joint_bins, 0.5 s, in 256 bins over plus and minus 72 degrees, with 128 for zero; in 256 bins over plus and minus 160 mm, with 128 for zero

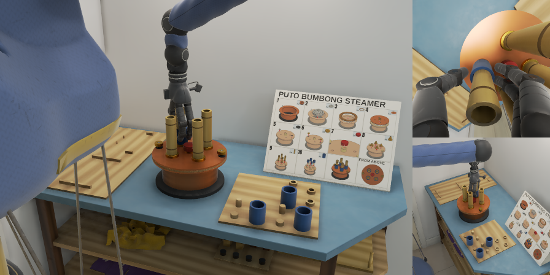R joints 91 15 -118 96 -64 -3 -59, 715 12 161, 0 -2 -100, -64 -77 1, 54, tips 0 -39 176, 15 38 178, -15 38 178. Torso joints 904. Base. Camera -397 -613 696, 83 39 -40, 43 -90 0

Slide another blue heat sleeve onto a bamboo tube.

137 130 132 135 123 134 132 92 128 128 128 128 128 128 128 128 128 127 128 128 128
